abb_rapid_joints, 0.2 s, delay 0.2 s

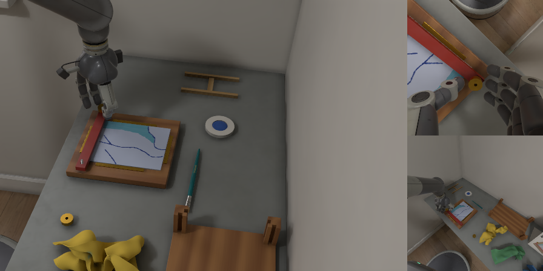R joints -10 23 6 106 -19 60 -103, 557 132 64, 0 0 -100, -25 97 0, 39, tips 0 -32 176, 30 29 178, 0 30 178, -30 30 178. Torso joints 630. Base. Camera 474 -864 905, 26 67 -69, 95 -30 6
MoveAbsJ [-9.5,22.8,6.3,106.4,-19.2,59.9,-103.2], vmax, fine, tool0;
g_MoveTo 38.8;
Set_thumb [0.0,-32.2,176.0];
Set_index [30.3,29.0,177.6];
Set_middle [0.0,29.9,177.9];
Set_ring [-30.3,29.6,178.2];
Set_torso [630.1];
Set_base [0.0,0.0,0.0];

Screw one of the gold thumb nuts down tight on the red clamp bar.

MoveAbsJ [-1.4,23.6,16.4,106.2,-24.8,60.3,-148.0], vmax, fine, tool0;
Set_thumb [0.0,-32.2,175.9];
Set_index [30.3,29.1,177.5];
Set_middle [0.0,30.1,177.9];
Set_ring [-30.3,29.9,178.3];
